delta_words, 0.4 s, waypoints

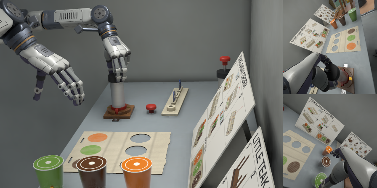R -227 363 999, 0 100 0, 96 0 -28, 96, tips 15 -12 123, 21 106 124, 4 106 125, -13 107 122, -28 104 102. L -121 470 1471, 1 100 0, -48 0 88, 53, tips 15 -13 124, 23 -80 126, 6 -81 125, -10 -41 57, -21 -40 52. Base. Camera 614, -2 35 94, 100 7 0

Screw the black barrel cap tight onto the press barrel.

R right 0 L right 1 down 1 away 1 cw 28 open 2t500502500i500498500m500498500r500500500l500500500 B500500500
